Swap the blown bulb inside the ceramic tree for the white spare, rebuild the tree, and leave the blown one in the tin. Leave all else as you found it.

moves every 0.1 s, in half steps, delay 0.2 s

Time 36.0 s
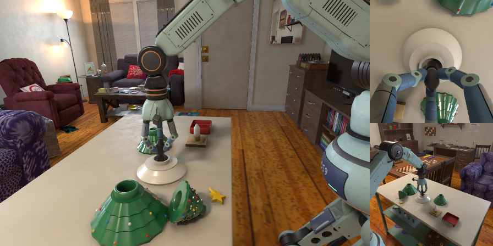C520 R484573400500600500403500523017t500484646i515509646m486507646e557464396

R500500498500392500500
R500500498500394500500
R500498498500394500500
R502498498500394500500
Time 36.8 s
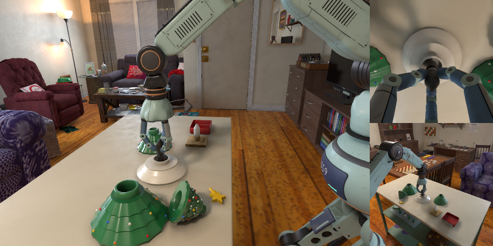C520 R483572400500600500471500404017t500484646i516509646m487508646e557464396

R504498500500392498500
R502498500500394498500
R502498502500396500500
R502498502500400500500
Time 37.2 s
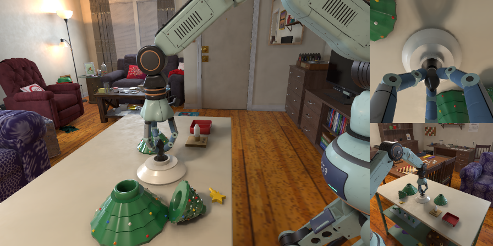C520 R483572400500600500549500413017t500483646i516509646m487508646e557464396

R502498502500438500500
R502498504500478500500
hold
hold
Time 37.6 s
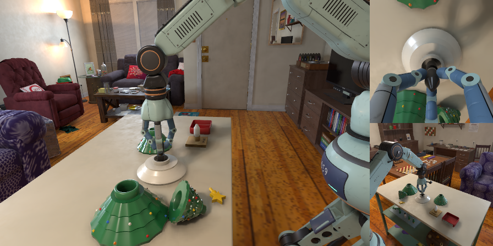C520 R484572400500600500592500461017t500484646i516509646m487508646e557463396

R500498504500504500500t500513494i485488491m516494492
R500498504500508500500t500504498i495496498m505498498
R500498504500514500500t500499500i501500500m499500500
R502498502500526500500t500497500i503501500m497501500
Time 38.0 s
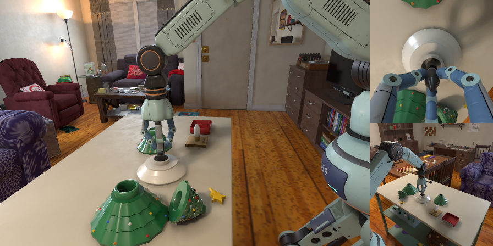C520 R484572400500600500593500462018t500484646i516509646m487508647e557463396

R502500502500560500500t500495500i504502500m496502500
R500500502500592500500t500495500i504503500m494503499
R500500500502606500500i501502500
R500500500502610500500m497501500
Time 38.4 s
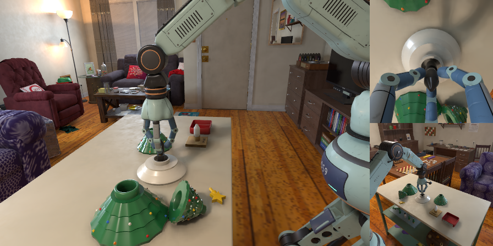C520 R484572400500600500581500441024t500480647i519510646m483510647e557463396

R500500500500610500500
R500500500500610500500
R500500500500610500500m501500500
R500500500500610500500
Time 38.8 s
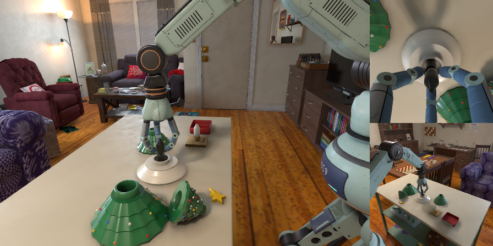C520 R484572400500600500513500401031t500476647i520512646m479512647e557463396

R500500500502610500500
R500500500502610500500
R500500500500610502500
R500500500500610502500
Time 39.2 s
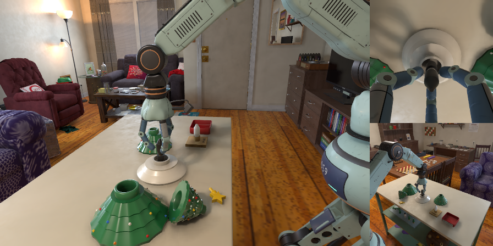C520 R484572400500600500428501431031t500476647i520512646m480512647e557464396

R500500500500608500500
R500500500500608500500
R500500500500610500500
R500500500500610500500
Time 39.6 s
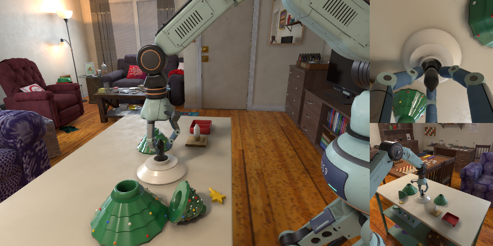C520 R484572400500600500400500506031t500476647i520512646m480512647e557463396

R500500500500610500500
R500500500502610500500
R500500500502612500500
R500500500500610502500
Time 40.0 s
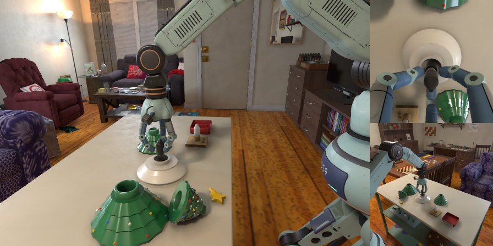C520 R484572400500600499429501570031t500476647i520512646m480512647e557464396

R500500500500610502500
R500500500500610500500
R500500500502610500500
R500500500502602500500
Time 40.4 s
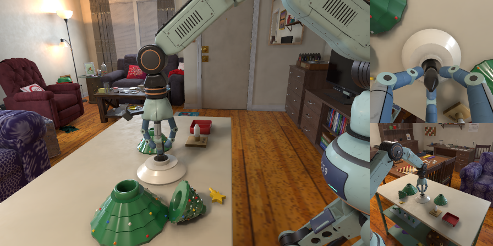C520 R484572400500600500504500600031t500476647i520512646m480512647e557463396

R500500500500564500500
R500500500500522500500
hold
hold
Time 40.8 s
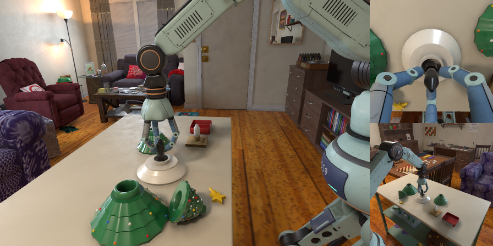C520 R484572400500600500568500574031t500476647i520512646m480512647e557464396

R500500500500538502500t500505500i496498500m504497500
R500500500500570502500
R500500500500554500500t500505500i496498500m504497500
Rt500505500i496497500m505498500
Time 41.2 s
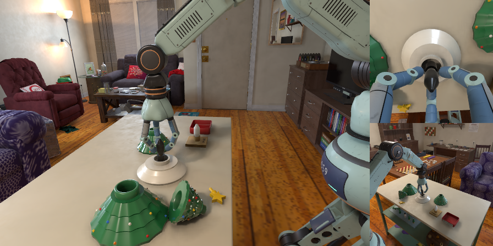C520 R484572400500600500576500566029t500477647i520511646m480511647e557463396

Rt500503500i496497500m505498500
R500500500500492500500t500502499i499499499m502499499
R500500500500454500500t500507496i491495495m509494494
R500500500500412500500t500514493i484491491m517490490
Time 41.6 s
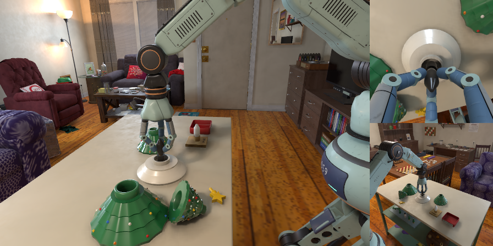C520 R484572400500600500589500546021t500482647i516509647m484509648e557463396

R500500500500394500500t500517491i480488488m521488487
R500498500500390500500t500516492
R500498500500390500500i482489489
R500498500498388498500
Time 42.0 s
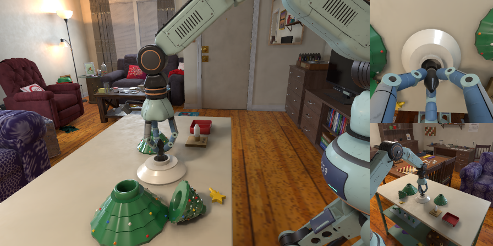C520 R484572400500600500552500585018t500483646i514509646m485508646e557463396

R500498500498388498500
R500498502500390500500
R500498502500388500500
R500498500500388500500
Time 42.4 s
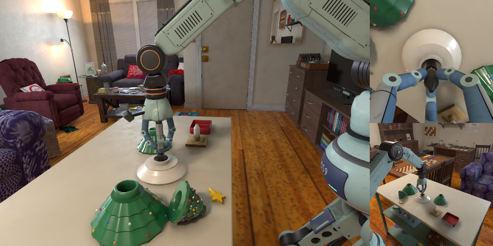C520 R484572400500600500472500596018t500483646i514509646m485508646e557464396

R500498500500390500500
R500498500500390500500
R500498500500388498500
R500498502500388498500
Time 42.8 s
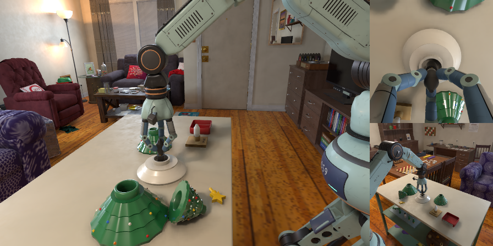C520 R484572400500600500410500544018t500483646i514509646m485508646e557463396

R500498500498390498500
R500498500498390500500
R500498500500390500500
R500498500500390500500
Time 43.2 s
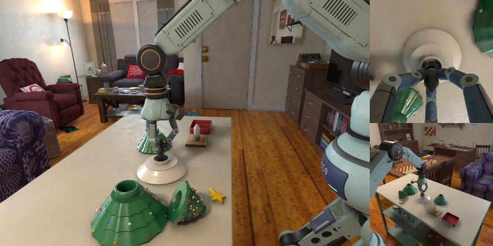C520 R484572400500600500407500463018t500483646i514509646m485508646e557463396

R498498500500390500500
R500498500500388500500
R500498500500388500500
R500498500500388498500
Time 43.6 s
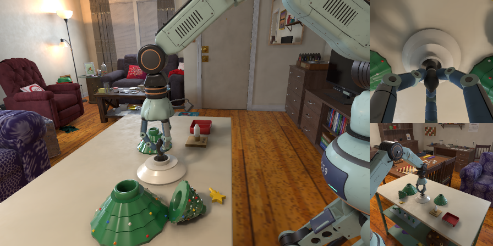C520 R484572400500600500465500406018t500483646i515509646m485508646e557463396

R500498500500390498500
R500498500500388500500
R500498500500390500500
R500498500500396500500
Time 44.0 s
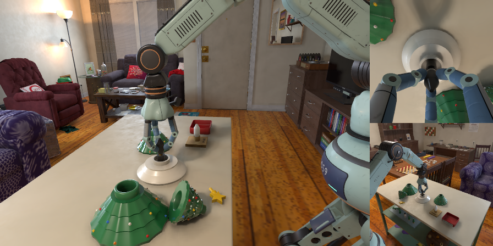C520 R484572400500600500546500411018t500483646i514509646m485508646e557463396

R500498500500434500500
R500498500500478500500
R500498500500496500500
hold
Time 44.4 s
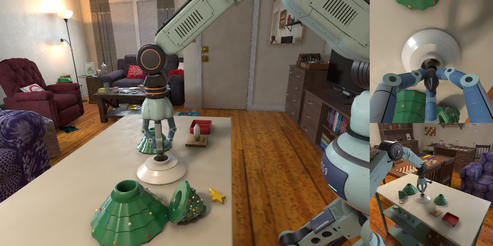C520 R484572400500600500593500462018t500483646i514509646m485508646e557463396

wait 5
R500496500
hold
Ri482488488m521490487
hold
R500498500500502500500t500508497i491494495m511495495
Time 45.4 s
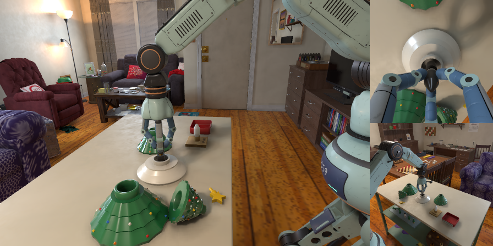C520 R484572400500600500593500462018t500483646i514509646m485508646e558463396

R500498500500504500500t500499500i499500500m500499500
R500498500500510500500t500498500i501501500m498501500
R500498500500516500500t500496500i503502500m496502500
R500498500500540500500t500496499i503502499
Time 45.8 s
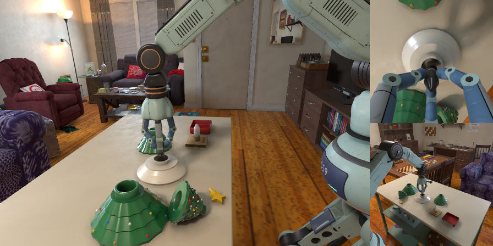C520 R484571400500600500592500460020t500482647i516509647m484509647e557463396

R500500500500576500500t500497500m497501500
R502500500500600500500t500498500i502501500
R502500500500608500500m499501500
R500500500500610500500t500499500
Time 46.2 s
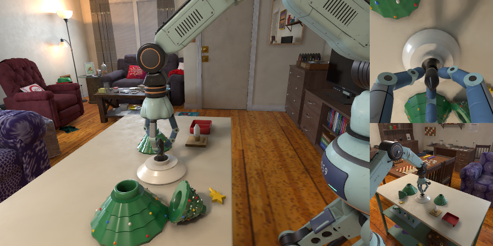C520 R484571400500600500568500427028t500478646i519511646m481511647e558463396

R500500500502612500500
R500500500502610500500
R500500500500610500500
R500500500500610500500
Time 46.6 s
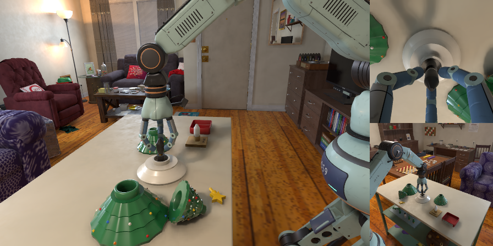C520 R484571400500600500482500402030t500477646i519511646m480512647e558463396

R500502500500610500500
R500502500500610500500
R500500500500610500500
R500500500502610500500
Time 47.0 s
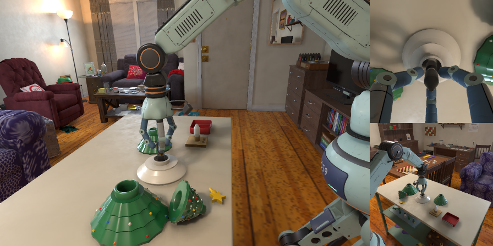C520 R484571400500600500421500439030t500477646i519511646m480512647e557463396

R500500500502610500500
R500500500500610502500
R500500500500608502500
R500500500500610500500
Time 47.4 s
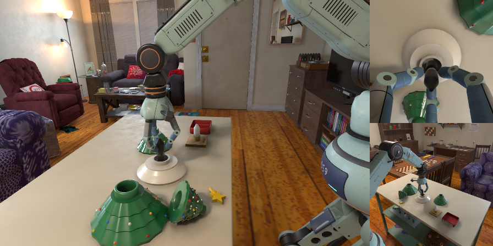C520 R484571400500600500401500517030t500477646i519511646m480512647e557463396

R500500500500612500500
R500500500502610500500
R500500500502610500500
R500500500500610502500
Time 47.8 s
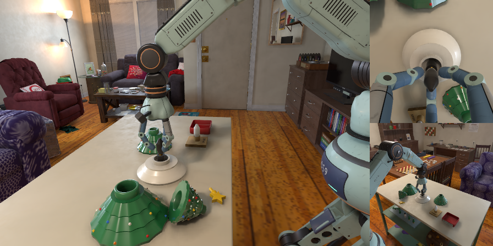C520 R484571400500600500446500584030t500477646i519511646m480512647e557463396

R500500500500610502500
R500498500500608500500
R500500500500610500500
R500500500502584500500
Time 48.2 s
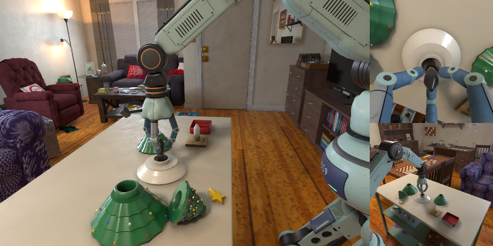C520 R484571400500600500535500594030t500477646i519511646m480512647e558463396

R500500500502542500500
hold
hold
hold
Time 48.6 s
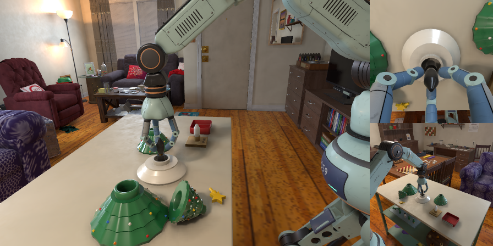C520 R484571400500600500568500573030t500477646i519511646m480512647e558463396

hold
hold
R500502500
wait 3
R500500500500538500500t500504501i497498501m505497500
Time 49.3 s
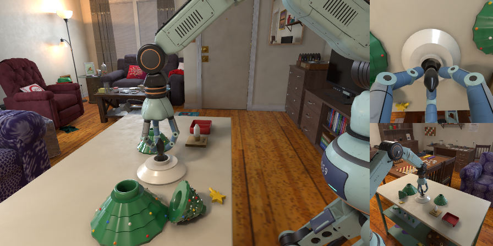C520 R484572400500600500568500574030t500477646i519511646m480512647e557463396

R500500500500572500500
R500500500500554500500t500505500i496498500m505497500
Rt500506500i495497500m505497500
Rt500504500i495497500m501499500
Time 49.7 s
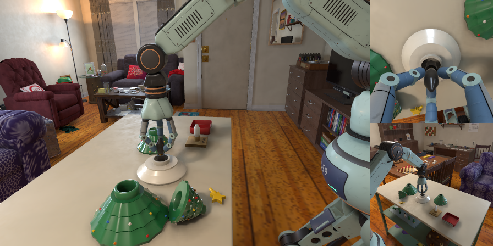C520 R484571400500600500587500549023t500480647i517510647m484510647e557463396

R500500500500492500500t500504498i496498498m505497497
R500500500500454500500t500510495i488493493m513492493
R500500500500412500500t500513493i485491490m517490490
R500500500498394500500i485491491
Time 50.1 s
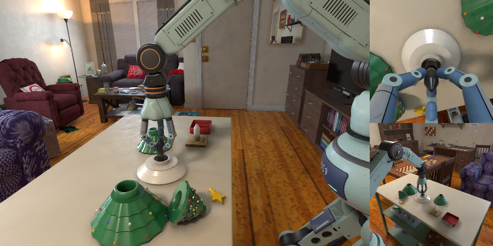C520 R484571400500600500585500552020t500482647i515509647m484509647e557463396

R500498500498390500500t500514493i484490490m518489489
R500498500500390500500t500515492i482489489m520488488
R500498500500388500500t500516492i481488488m521488487
R500498500500388500500
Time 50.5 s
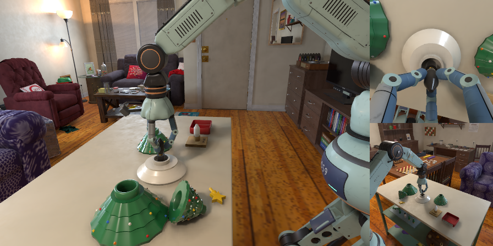C520 R484572400500600500524500597018t500483647i514509646m485509647e557463396

R500498500500388500500
R500498500498390500500
R500498500498390498500
R500498502500390498500
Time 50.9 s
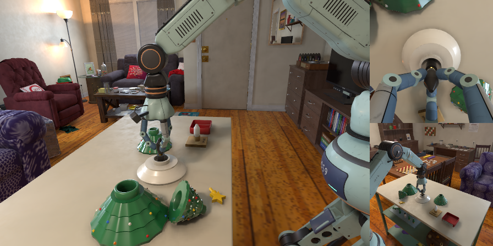C520 R484571400500600500444500583018t500483647i514509646m485509647e558463396

R500498500500388500500
R500498500500388500500
R500498500500390500500
R500498500500390500500
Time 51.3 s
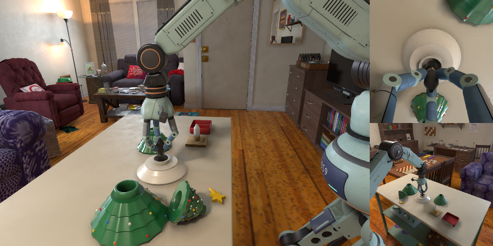C520 R484571400500600500401500513018t500483647i514509646m486509647e558463396

R500498500500388498500
R500498500500388498500
R500498500498390500500
R500498502498388500500
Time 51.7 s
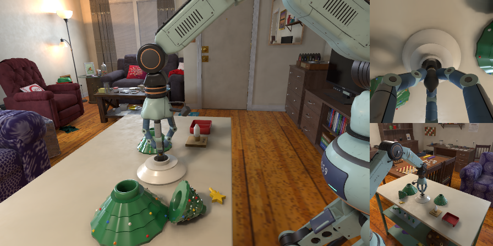C520 R484571400500600500423500436018t500483647i515508646m486509647e558463396

R500498500500388500500
R500498500502390500500
R500498500500390500500
R500498500500390498500
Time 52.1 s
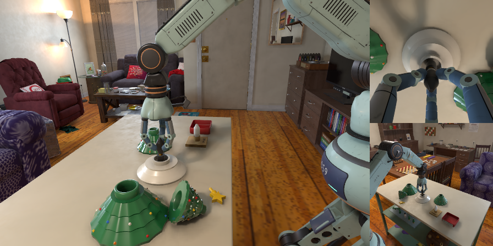C520 R484571400500600500496500400018t500483647i515509646m486509647e558463396

R500498500500388498500
R500498500500390500500
R500498500500398500500
R500498500500436500500
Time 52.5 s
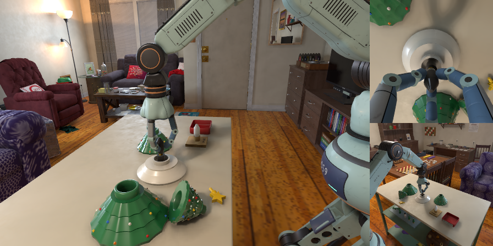C520 R484571400500600500572500430018t500483647i515508646m486509647e558463396

R500496500
R500494500500496500500t500514493i484490490m517489490
R500492500t500511494i487492492m514491492
hold
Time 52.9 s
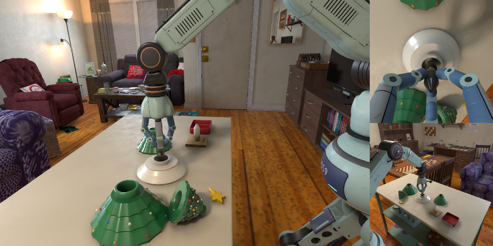C520 R484570400500600500593500462018t500483647i515508646m486509647e558463396

hold
hold
R502480504500504500500
R504460510500510502500
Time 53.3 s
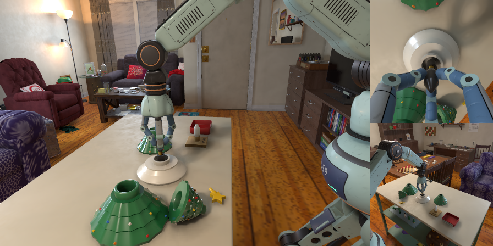C520 R484569400500600500593500463018t500483646i515508646m486509647e558462396

R513464530500528506500
R524478553500550510500
R534492579498570516500
R541502593499582520500t500513494i485491492m516490491
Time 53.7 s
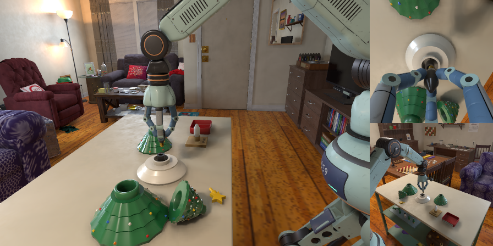C520 R486563405497600501586503449018t500483646i515508646m486509647e562458397

R545506599499590522500t500515493i483490490m518489489
R545508597497590522500t500516492i481489488m520488487
R545510597497590524500
R545510597495590528500
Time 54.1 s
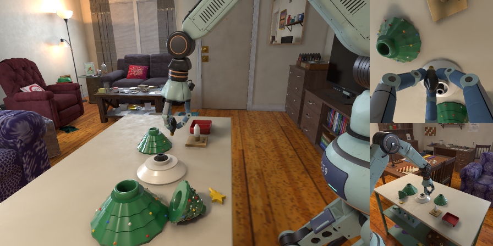C520 R495564427482598506530511405018t500483646i515508646m486509646e573449405

R543510597493588530500i481489489
R543512597491586530500
R543514595491586530500
R541514595491580532500
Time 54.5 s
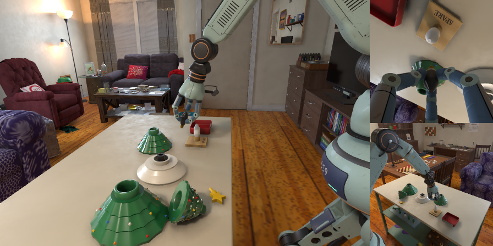C520 R503566447469594516470506405018t500483646i515508646m486509646e577446410

R543516597497562530500
R545518599507540526500
R543518595513528524500
R541518589511526524500
